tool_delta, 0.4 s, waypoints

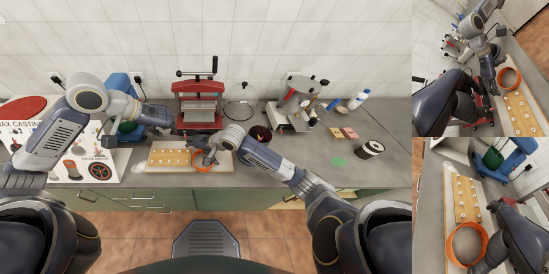R -19 553 316, -1 100 0, -82 -1 58, 96, tips 15 -36 107, 21 129 108, 4 129 109, -12 129 106, -31 123 86. L -141 377 304, -5 97 24, -98 0 -19, 13, tips 15 -28 125, 15 -67 125, 6 -43 74, -10 -40 66, -21 -39 60. Base. Head 0 53. Camera 640, 0 80 61, 100 0 0

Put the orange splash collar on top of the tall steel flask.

R499497553500500499500t500507507i500490507m500492507r500493506l503495506 L500500500500500500499t500499500i499500500m500500500r500500500l500500500 E500500
